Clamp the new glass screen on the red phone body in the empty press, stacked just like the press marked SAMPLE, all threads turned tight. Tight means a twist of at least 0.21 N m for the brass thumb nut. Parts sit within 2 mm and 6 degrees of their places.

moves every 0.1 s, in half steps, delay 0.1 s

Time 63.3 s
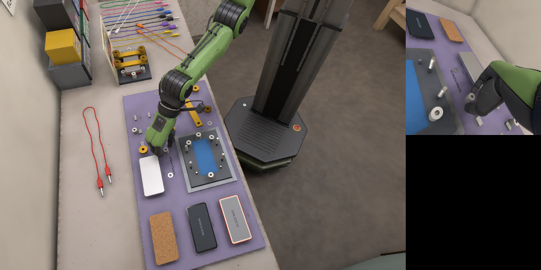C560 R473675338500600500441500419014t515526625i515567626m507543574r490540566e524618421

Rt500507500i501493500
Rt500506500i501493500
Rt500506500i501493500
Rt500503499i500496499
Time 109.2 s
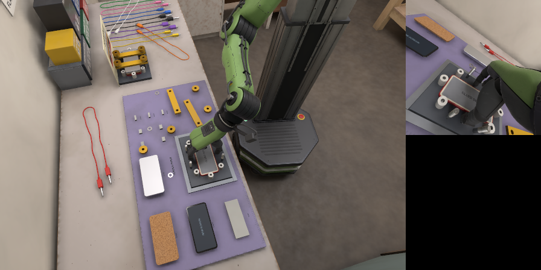C560 R504673333500600497403500474048t515504624i515590625m507544566r490542558e530625416

Rm500500505r500500504
Rr500500503
hold
hold
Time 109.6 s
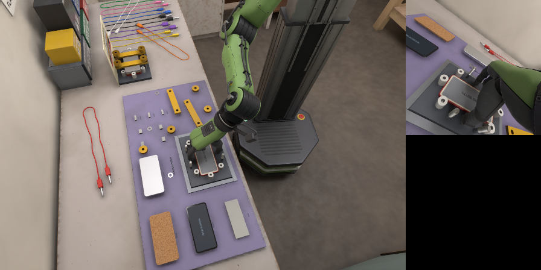C560 R504673333500600497403500474049t515503624i515591625m507543574r490540565e530625416

R500492500500502500500
R499484503501504502500
R498468501501506502500
R500454500502506503500
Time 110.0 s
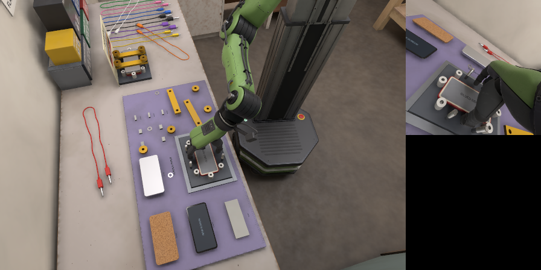C560 R504671333500600498403499476049t515503624i515591625m507543574r490540566e530625415

R502440499501508504500
R501438502501510504500
R500456500
R500482500
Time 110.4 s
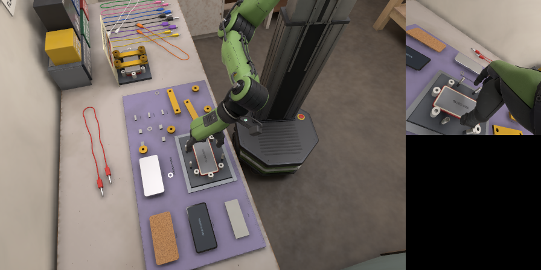C560 R504660333497600498402497482049t515503624i515591625m507543574r490540566e528622413

hold
hold
hold
B501500500
B509500502
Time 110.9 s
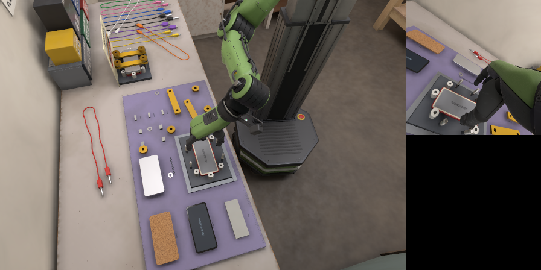C560 R504659333497600498402497482049t515503624i515591625m507543574r490540566e528622413

B523500506
B539500512
B551501517
B557501519
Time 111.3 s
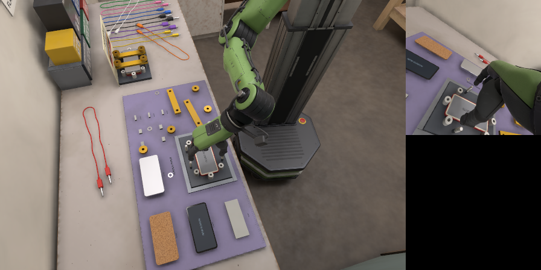C560 R506658321497600498402497480049t515503624i515591625m507543574r490540566e529622403

B557501517
B550501514
B539501511
B523501506
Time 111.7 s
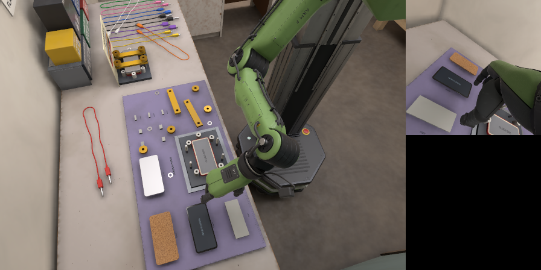C560 R515659292497600498403497476049t515503624i515591625m507543574r490540566e534622376

hold
hold
hold
hold
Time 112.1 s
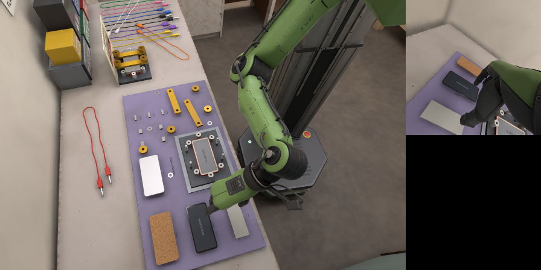C560 R517659288497600498403497475049t515503624i515591625m507543574r490540566e535622369

hold
hold
hold
hold
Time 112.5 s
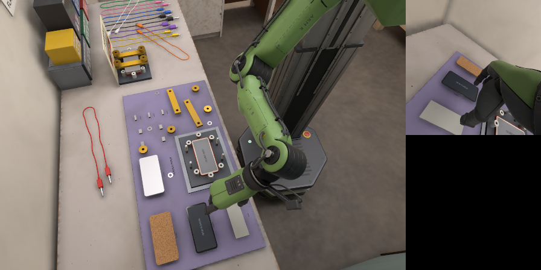C560 R517659288497600498403497475049t515503624i515591625m507543574r490540566e535622370

R494502499 B500500500
R488508493
R478514489502502499500
R467520484
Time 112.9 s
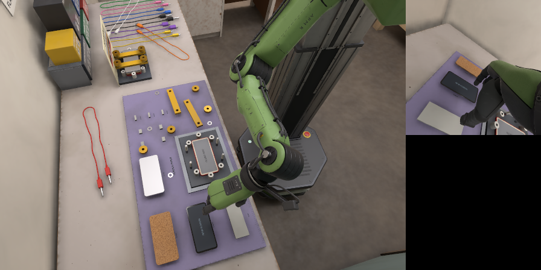C560 R515660288497600498403497475049t515503624i515591625m507543574r490540566e535622369

R456532479502502499500
R448542477502500499500
R455542480502498499500
R465534485
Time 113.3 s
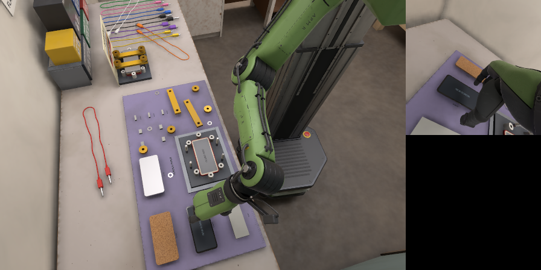C560 R506667283498600500403498476049t515503624i515591625m507543574r490540566e536620365

R481520494500498500500
hold
hold
R500498500
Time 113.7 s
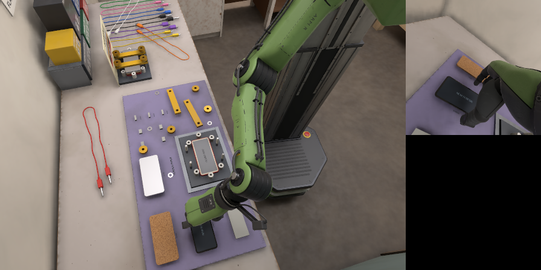C560 R502671282499600501403499475049t515503624i515591625m507543574r490540566e536619363

hold
hold
R497510492499498498500
R495522486499498496500
R497528488499498496500
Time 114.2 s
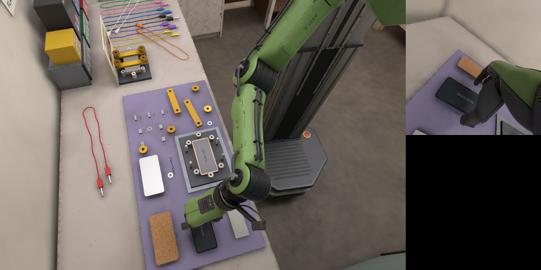C560 R502672281499600500403499474049t515503624i515591625m507543574r490540566e536619362

R500524493
R500514500499498498500
R501504502500498500500
hold
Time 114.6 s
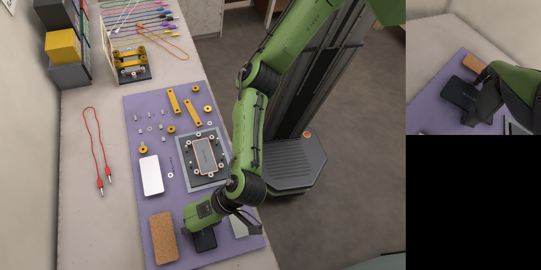C560 R502676280501600500404501473049t515503624i515591625m507543574r490540566e538619360

hold
Rt500504500i500496500
Rt500505500
Rt500505500i500496500
Rt500505500i500495500
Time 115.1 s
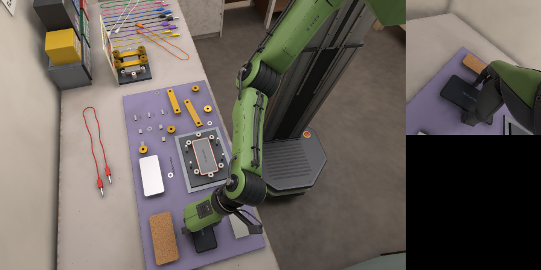C560 R502676280501600500404501473043t515507624i515587625m507543574r490540566e538620360

Rt500504500
Rt500504500i500495500
Rt500504500i500495500
Rt500499500
Rt501503500
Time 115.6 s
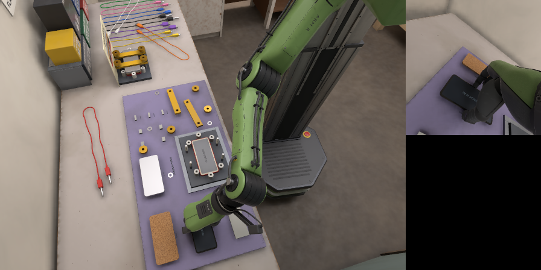C560 R502676280501600500404501473037t515511624i515582626m507543574r490540566e538620360

R500500500t501507500i501495500m500500497r500500497
hold
Rt500508500i501494500m500500497r500500497
Rm500500497r500500497
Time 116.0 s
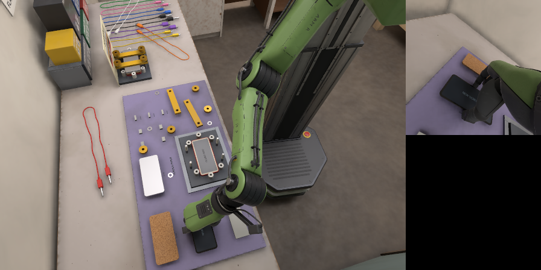C560 R502676280501600500404501473036t515511625i515581626m507543571r490540563e538620360

Ri500493499m500500497
Rm500500497r500500497
R500498500
R500492500500502500500m500501498r500501498
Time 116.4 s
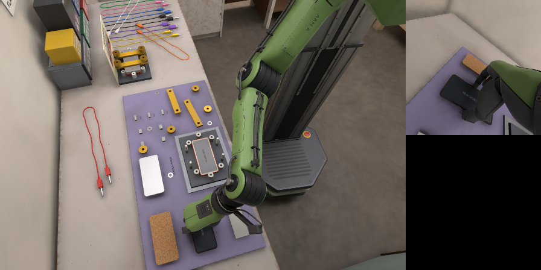C560 R502676280501600500404501473036t515511625i515581625m507543568r490540560e538619360

R500480500500504500500
R500464500499506503500
R502448499499508503500
R503436501502510503500
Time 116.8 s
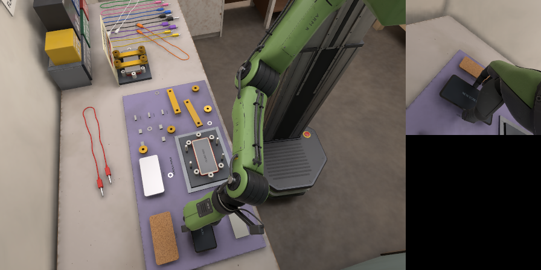C560 R501671280500600500403500476036t515511625i515581625m507544566r490541558e537619360

R502430499502510503500
R500452500
hold
hold
